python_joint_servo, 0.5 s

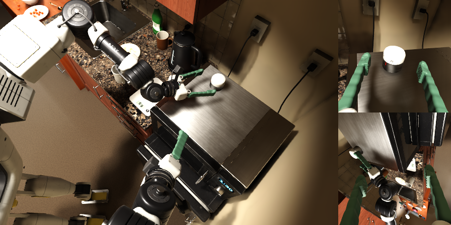R joints 118 4 -68 66 -73 10 20, 631 130 1310, 13 67 -74, -64 -51 -57, 124. L joints -55 131 58 98 -26 -61 -44, 790 462 1205, 89 37 -26, 38 -92 0, 101. Torso joints 526. Camera 628 -47 1912, 1 46 -89, 100 0 1
right.servo_j([2.068, 0.077, -1.179, 1.146, -1.276, 0.168, 0.342])
right.gripper.move(0.124)
left.servo_j([-0.960, 2.285, 1.008, 1.711, -0.454, -1.058, -0.761])
left.gripper.move(0.101)
torso.move(0.526)

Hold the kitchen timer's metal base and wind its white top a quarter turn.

right.servo_j([2.065, 0.075, -1.182, 1.142, -1.274, 0.167, 0.340])
left.servo_j([-0.879, 2.259, 1.143, 1.879, -0.910, -1.100, -0.458])
left.gripper.move(0.124)
torso.move(0.527)
